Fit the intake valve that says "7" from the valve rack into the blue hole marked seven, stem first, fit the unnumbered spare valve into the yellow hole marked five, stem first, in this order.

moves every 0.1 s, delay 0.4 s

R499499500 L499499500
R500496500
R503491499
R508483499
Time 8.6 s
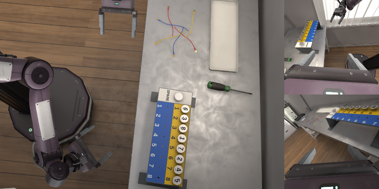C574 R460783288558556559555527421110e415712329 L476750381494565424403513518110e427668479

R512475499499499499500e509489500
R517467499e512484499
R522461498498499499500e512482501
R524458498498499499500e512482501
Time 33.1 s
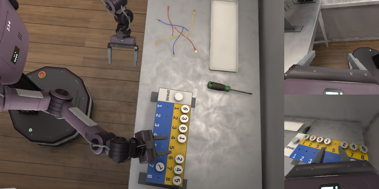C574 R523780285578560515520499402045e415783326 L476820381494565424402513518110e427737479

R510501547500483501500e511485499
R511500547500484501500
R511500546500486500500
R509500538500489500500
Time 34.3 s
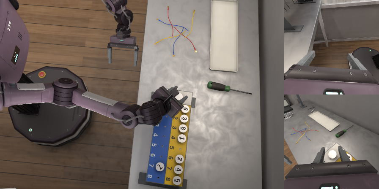C574 R537781334557563552567499426045e424769332 L476820381494565424402513518110e427738479

hold
hold
hold
hold
hold
hold
R498499498
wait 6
R499502500
R499506500
R498510500
R498512500
R499511500
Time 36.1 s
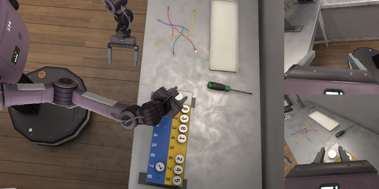C574 R537781333557563552567500426045e424769332 L476820381494565424402513518110e427738479

R499509499
R498507499
R498506499
hold
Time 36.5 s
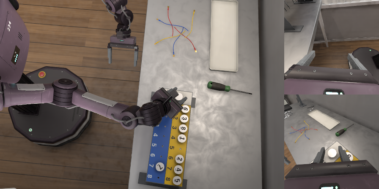C574 R537785334557563552567500426045e423770332 L476820381494565424402513518110e427738479

hold
R499499500500500500460
R499499500500500500460
R498499499500500500460
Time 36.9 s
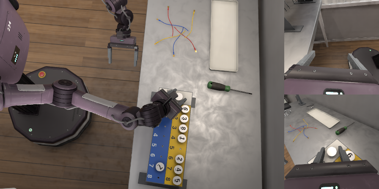C574 R537789333557563552567499426045e422772331 L476820381494565424402513518110e427738479

hold
hold
R499499500500500500468
hold
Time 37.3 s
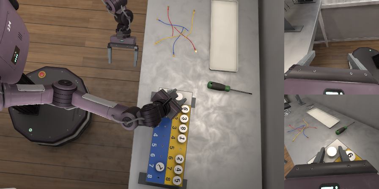C574 R537790334557563552567500426045e422772331 L476820381494565424402513518110e427738479

hold
hold
hold
hold
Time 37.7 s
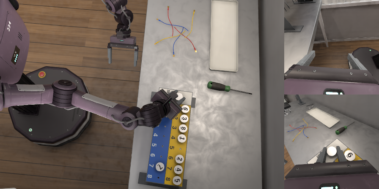C574 R537790333557564552567500426032e422772331 L476820381494565424402513518110e427738479

hold
R499493499
R499486499
R498476500
R498469500
R498465499
R499465499e509484495
R499466500e508484494
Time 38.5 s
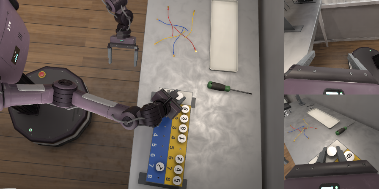C574 R537787333557564552568500426032e423771331 L476820381494565424402513518110e427738479

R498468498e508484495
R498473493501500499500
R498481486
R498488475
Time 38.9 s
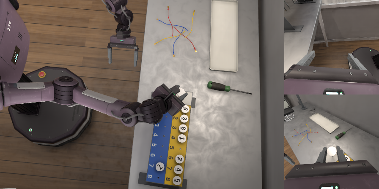C574 R537772334557564552567500426032e426765332 L476820381494565424402513518110e427738479

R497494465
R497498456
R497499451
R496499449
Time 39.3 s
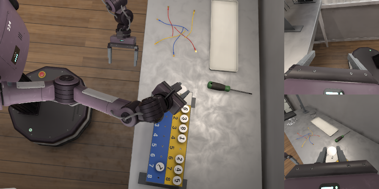C574 R537761331558563552567499426032e428759331 L476820381494565424402513518110e427738479

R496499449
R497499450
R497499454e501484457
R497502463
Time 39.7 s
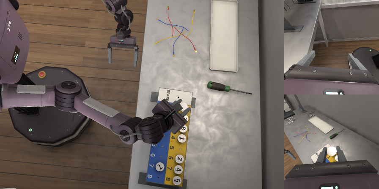C574 R537760312558563552567500426032e431755323 L476820381494565424402513518110e427738479

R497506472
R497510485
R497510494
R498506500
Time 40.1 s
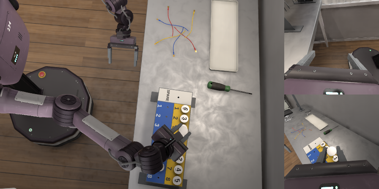C574 R536760291557563552567500426032e432750307 L476820381494565424402513518110e427737479

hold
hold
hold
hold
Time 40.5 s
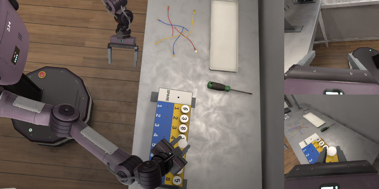C574 R535764282558563552567500426032e430749300 L476820381494565424402513518110e427737479

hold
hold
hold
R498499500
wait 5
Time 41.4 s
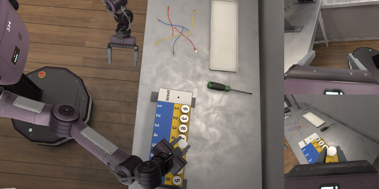C574 R535765282558563552567500426032e430749300 L476820381494565424402513518110e427737479

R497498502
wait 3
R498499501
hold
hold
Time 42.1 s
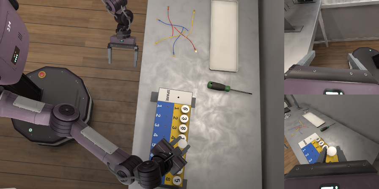C574 R535765282558563552567500426032e430749301 L476820381494565424402513518110e427737479

R500501499
R502503496
R501503496
R500503498
R499503499
R498503500
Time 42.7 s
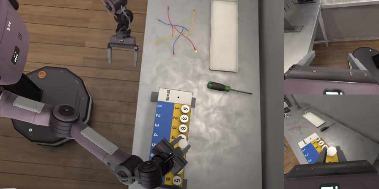C574 R536765282558563552567500426032e430749300 L476820381494565424402513518110e427737479

R497505501
R497505501
R498503501
hold
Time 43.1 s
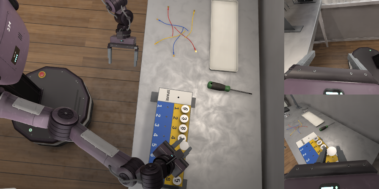C574 R537767281558563552567500426032e430748297 L476820381494565424402513518110e427737479

hold
hold
hold
R497504501
